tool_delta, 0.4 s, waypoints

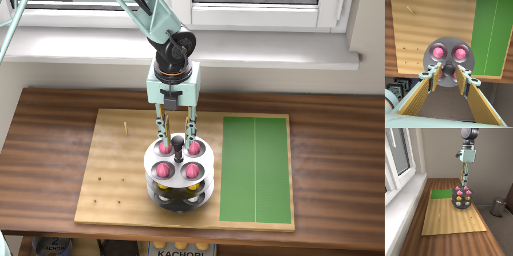R -68 1254 1085, 0 100 0, 99 0 -14, 42. Base. Camera 1509, -2 75 67, 100 2 0

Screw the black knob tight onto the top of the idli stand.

R500500500500500424500
